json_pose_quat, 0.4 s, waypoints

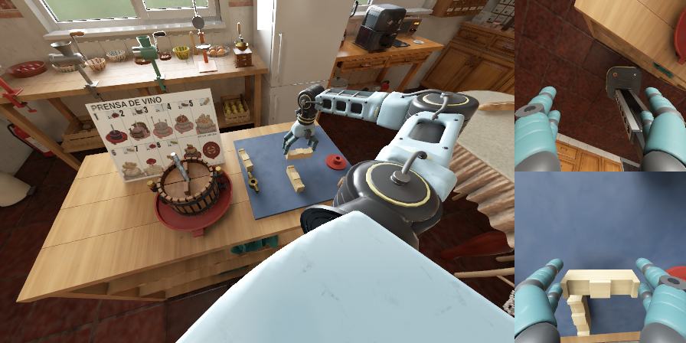R 363 -544 74, 0 0 -100, -57 -82 0, 95, tips 19 -56 132, 19 55 132, -19 60 130, -19 -61 130. L 328 307 345, 0 0 -100, 0 -100 0, 112, tips 19 66 131, 19 -66 131, -19 -66 131, -19 66 131. Base. Head -44 52. Camera 106 -53 584, 44 -43 -79, -69 -72 0
{"right": {"position": [0.363, -0.544, 0.074], "rotation": [0.001, 0.955, -0.296, 0.002], "gripper": 0.095, "thumb": [0.019, -0.056, 0.132], "index": [0.019, 0.055, 0.132], "middle": [-0.019, 0.060, 0.130], "ring": [-0.019, -0.061, 0.130]}, "left": {"position": [0.328, 0.307, 0.345], "rotation": [0.000, 1.000, 0.000, -0.001], "gripper": 0.112, "thumb": [0.019, 0.066, 0.131], "index": [0.019, -0.066, 0.131], "middle": [-0.019, -0.066, 0.131], "ring": [-0.019, 0.066, 0.131]}, "base": [0.000, 0.000, 0.000], "head": [-0.768, 0.908]}

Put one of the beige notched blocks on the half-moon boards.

{"right": {"position": [0.364, -0.539, 0.082], "rotation": [-0.002, 0.955, -0.296, -0.001], "gripper": 0.097, "thumb": [0.019, -0.057, 0.132], "index": [0.019, 0.056, 0.131], "middle": [-0.019, 0.051, 0.132], "ring": [-0.019, -0.050, 0.132]}, "left": {"rotation": [0.001, 1.000, 0.000, 0.000]}}
